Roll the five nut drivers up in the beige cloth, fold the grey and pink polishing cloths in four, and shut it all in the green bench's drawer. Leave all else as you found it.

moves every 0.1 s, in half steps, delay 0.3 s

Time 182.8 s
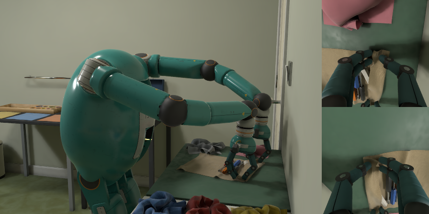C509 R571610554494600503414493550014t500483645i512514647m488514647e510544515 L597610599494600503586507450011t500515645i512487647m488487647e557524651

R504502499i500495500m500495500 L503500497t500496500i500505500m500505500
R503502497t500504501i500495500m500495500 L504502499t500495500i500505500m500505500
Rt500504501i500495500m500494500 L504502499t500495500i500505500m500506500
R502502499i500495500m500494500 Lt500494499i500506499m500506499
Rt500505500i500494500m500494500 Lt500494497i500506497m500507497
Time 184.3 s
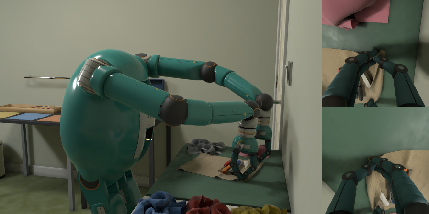C509 R572610554494600503414493550000t500493645i512500646m488505648e511543516 L598610598494600503586507450000t500505645i512497647m488496648e556525649

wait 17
R498496501 L498496501
R498492501499500498500 L498490501499500498500
R498484501 L499484503
R496480501499500496500 L495480504499500496500
R494478502 L494478502
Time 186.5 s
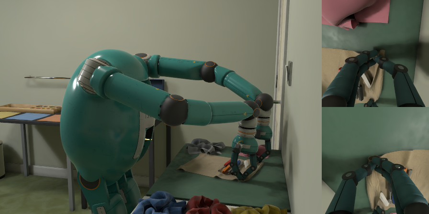C509 R572610554494600503414493550000t500493645i512500646m488505648e510543516 L598609598494600503586507450000t500505645i512497646m488496647e556524650

R494478502499500498500 L494478502497500497500
R496478501499502496500 L494478502
R496478501 L495476504499500496500
R494480502499500498500 L494478502
R494480502499500496500 L497480503499500498500
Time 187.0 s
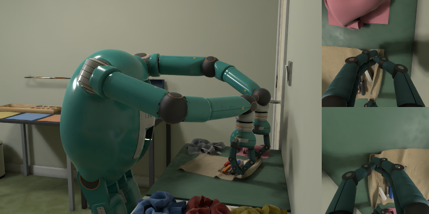C509 R571604554497600502414496550000t500493645i512500646m488505648e509541513 L597604599497600501586503450000t500505645i512497646m488496647e558517655

R496484501 L496484501497500499500
R498486501 L498488501
L498494501499500498500
hold
L500500500
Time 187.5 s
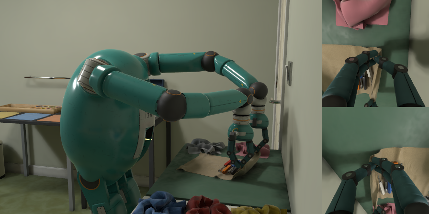C509 R570599555500600501414499551000t500493645i512500646m488505648e509538511 L596598599500600500586500450000t500505645i512497646m488496647e558513658

hold
hold
R498496501 L498496501
R496492501 L497492503
R495486504 L493488505
R493486505 L491486506
